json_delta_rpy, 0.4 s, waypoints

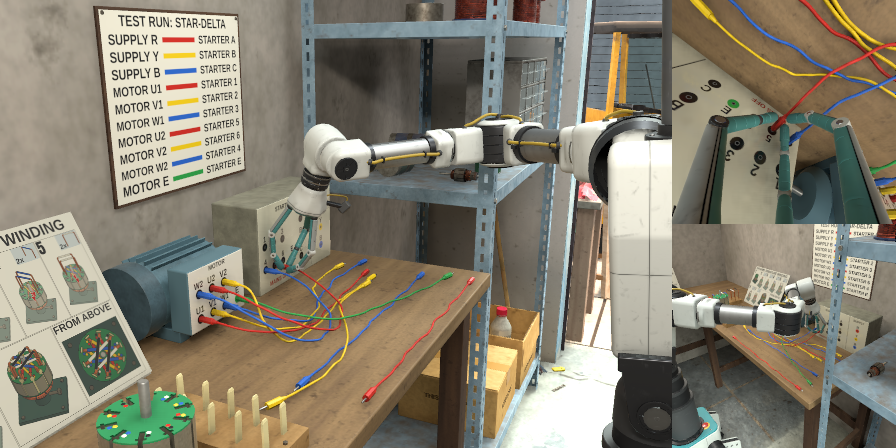R 733 -296 60, 36 -2 -93, -8 99 -5, 13, tips 0 -17 198, 10 6 197, -8 6 198. Base. Camera 74 900 533, 40 -88 -27, -91 -41 -1

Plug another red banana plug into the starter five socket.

{"arm": {"position": {"x": -0.2, "y": -0.2, "z": -0.4}, "rotation": {"roll": 0.0, "pitch": 0.1, "yaw": 0.0}, "grip": 0.05, "thumb": {"thumb_x": 0.0, "thumb_y": 5.7, "thumb_z": 1.1}, "index": {"index_x": -3.1, "index_y": -1.4, "index_z": 1.8}, "middle": {"middle_x": -2.1, "middle_y": 0.0, "middle_z": 1.2}}, "base": {"forward": -0.1, "left": 0.1, "turn_left": 0.0}}
